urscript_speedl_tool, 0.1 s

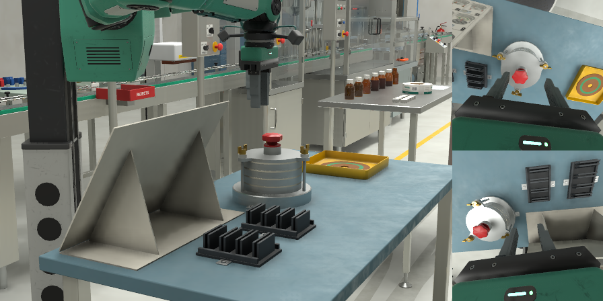R 74 206 1547, 0 100 0, -42 0 -91, 39. L 79 213 1750, 0 100 0, 46 0 89, 70. Base. Camera 477, 0 20 98, 100 0 0

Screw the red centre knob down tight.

halt
